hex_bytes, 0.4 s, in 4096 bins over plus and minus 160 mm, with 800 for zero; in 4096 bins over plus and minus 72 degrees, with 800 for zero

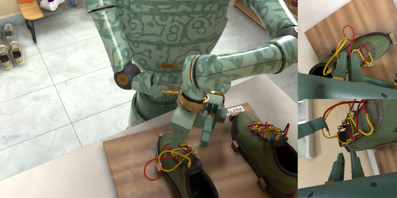R 154 714 476, -26 9 -96, -2 99 10, 14. L 71 670 445, -22 95 -21, 35 28 89, 6. Base. Camera 862, 0 75 66, 100 -1 0

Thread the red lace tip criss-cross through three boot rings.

800800800800800800DF16F87BB8198CA90E563FFF800800800
